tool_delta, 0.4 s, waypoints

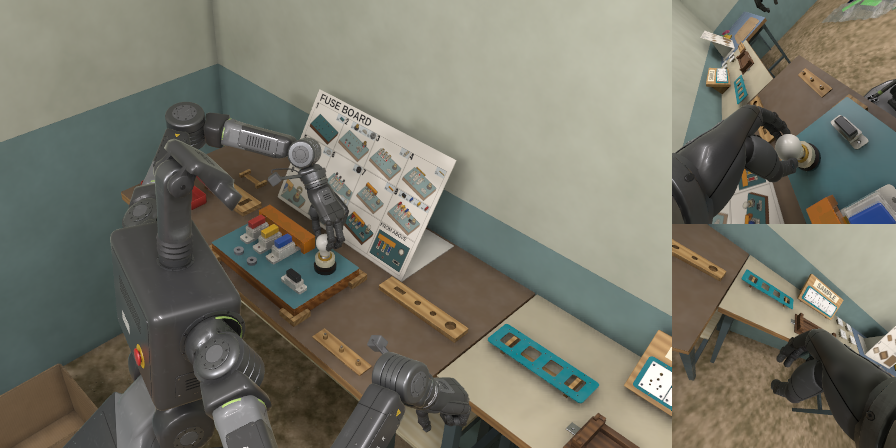R 195 1100 822, 0 100 0, 88 0 48, 28, tips 15 25 125, 24 68 125, 7 68 125, -10 41 66, -21 39 59. L -17 1137 1385, -1 100 0, -60 0 80, 36, tips 16 -21 124, 23 -73 125, 5 -72 125, -10 -40 58, -21 -40 53. Base. Camera 1272, 1 62 79, 100 -1 0

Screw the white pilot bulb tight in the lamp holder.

R500500500501500500501t500500500i500500501m500500500l500500500 L500499501500500603485t500485497i499507499m500506498r500500499l500499498 B500500500
